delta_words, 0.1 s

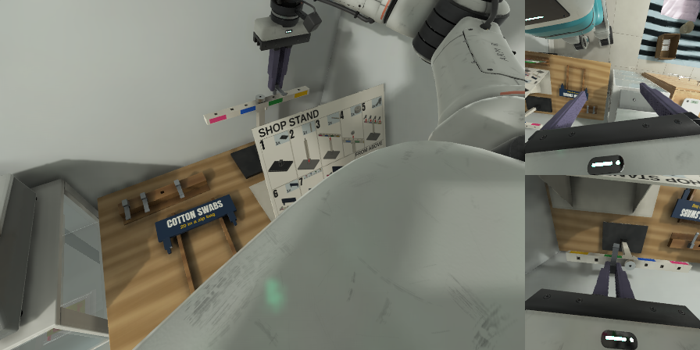R 36 312 603, -8 98 16, -90 0 -44, 13. L -307 112 -21, 0 100 0, -70 0 -72, 128. Base. Head -46 50. Camera 574, 0 76 65, 100 0 0

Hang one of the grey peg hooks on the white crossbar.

R left 1 down 1 away 1 ccw 1 close 13 L right 0 B500500500
